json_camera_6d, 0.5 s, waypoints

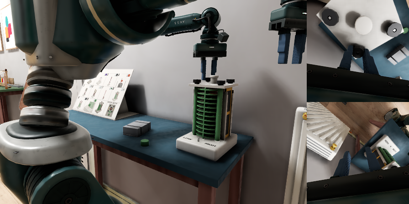R 356 -111 506, 0 98 18, -97 5 -25, 35. L 206 -94 729, 0 98 18, -100 1 -1, 24. Base. Camera 285, 0 -98 -18
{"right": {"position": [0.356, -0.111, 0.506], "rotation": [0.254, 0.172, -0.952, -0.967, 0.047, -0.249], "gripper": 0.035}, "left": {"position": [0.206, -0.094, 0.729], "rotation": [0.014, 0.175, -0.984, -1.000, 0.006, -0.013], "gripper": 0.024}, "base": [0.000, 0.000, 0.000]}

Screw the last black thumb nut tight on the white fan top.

{"right": {"position": [0.356, -0.111, 0.506], "rotation": [0.254, 0.172, -0.952, -0.967, 0.046, -0.249], "gripper": 0.035}, "left": {"position": [0.207, -0.093, 0.731], "rotation": [-0.796, 0.108, -0.595, -0.605, -0.139, 0.784], "gripper": 0.001}, "base": [0.000, 0.000, 0.000]}
